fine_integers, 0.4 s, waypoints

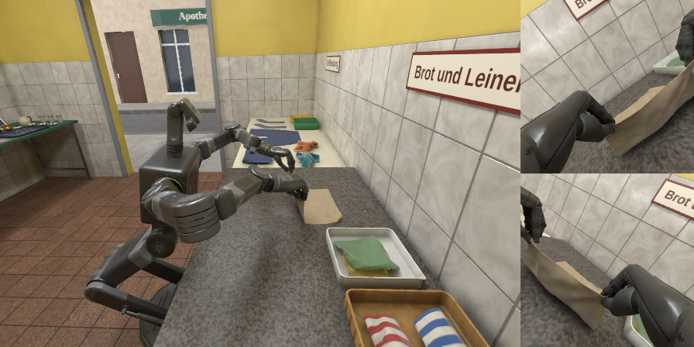R 542 -113 123, 41 30 -86, 83 27 48, 0, tips 13 42 124, 21 49 125, 5 49 126, -13 47 122, -28 49 109. L 541 122 124, 45 -22 -87, -85 19 -49, 0, tips 15 -39 125, 21 -50 126, 6 -48 126, -13 -47 122, -28 -49 109. Base. Camera 382 -972 604, 1 91 -41, 100 -3 -3
54250,-11350,12314,16470,23626,7324,0,1338,4193,12410,2137,4851,12509,532,4920,12619,-1254,4714,12181,-2781,4903,10915,54051,12207,12403,-17376,22375,-6780,0,1465,-3939,12527,2126,-5026,12564,589,-4817,12560,-1254,-4726,12185,-2759,-4874,10930,0,0,0

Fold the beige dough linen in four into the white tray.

57966,-11562,16869,16329,24159,6977,0,1975,7618,10570,1864,2891,11573,473,3678,11961,-1253,4735,12179,-2746,5015,10907,57908,12109,16895,-17337,22347,-6856,0,2004,-7732,10558,1877,-2905,11541,491,-3731,11953,-1252,-4783,12179,-2742,-4938,10927,8,10,1
